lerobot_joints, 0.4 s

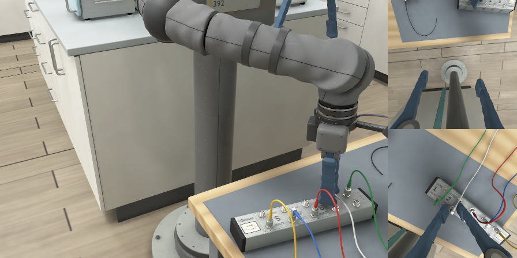R joints 87 18 -96 56 -117 93 -29, 694 -131 55, 7 5 -100, 64 -77 0, 20. L joints 113 19 -92 106 -102 109 -142, 416 2 262, 0 0 -100, -24 -97 0, 124. Camera 1103 -607 546, -77 37 -52, 43 90 -1
{"right_j1.pos": 87.1, "right_j2.pos": 17.8, "right_j3.pos": -95.5, "right_j4.pos": 56.0, "right_j5.pos": -116.7, "right_j6.pos": 93.4, "right_j7.pos": -29.3, "right_grip.pos": 16, "left_j1.pos": 113.0, "left_j2.pos": 19.3, "left_j3.pos": -91.8, "left_j4.pos": 106.5, "left_j5.pos": -102.4, "left_j6.pos": 108.7, "left_j7.pos": -142.0, "left_grip.pos": 100}

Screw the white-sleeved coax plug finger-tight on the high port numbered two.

{"right_j1.pos": 87.1, "right_j2.pos": 17.7, "right_j3.pos": -95.6, "right_j4.pos": 55.7, "right_j5.pos": -116.4, "right_j6.pos": 93.4, "right_j7.pos": -30.3, "right_grip.pos": 0, "left_j1.pos": 113.0, "left_j2.pos": 19.3, "left_j3.pos": -91.8, "left_j4.pos": 106.4, "left_j5.pos": -102.4, "left_j6.pos": 108.7, "left_j7.pos": -142.0, "left_grip.pos": 100}
